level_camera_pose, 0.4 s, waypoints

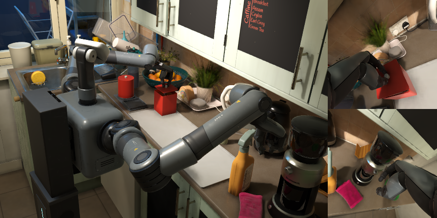R 353 611 938, 0 100 0, 100 0 4, 8, tips 17 29 123, 25 63 125, 6 44 75, -13 41 66. L 38 747 1781, 0 100 0, -74 0 -67, 2, tips 17 -32 123, 24 -56 125, 6 -45 63, -14 -43 56. Base. Camera 1826, 2 45 89, 100 -4 0
R588653484500600500600500504008t500500500i500500500m500500500r500500500 L510687695500600500426500433002t500500500i500500500m500500500r500500500 B500500500

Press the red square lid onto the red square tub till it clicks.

Rm500501500r500500499 L510689696500600500426500433001t503495499i500506498m500501502r500501502
